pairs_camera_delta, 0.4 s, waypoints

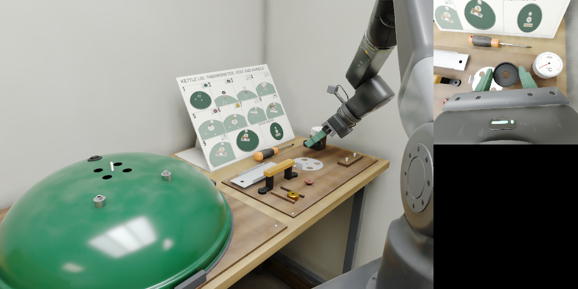R 304 -13 993, -57 55 61, 57 -27 78, 57. Camera 410, -2 -93 -36

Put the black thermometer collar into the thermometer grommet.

position x=-141 y=-11 z=-49 rotation rx=-5.0 ry=-5.6 rz=-3.4 grip=-10
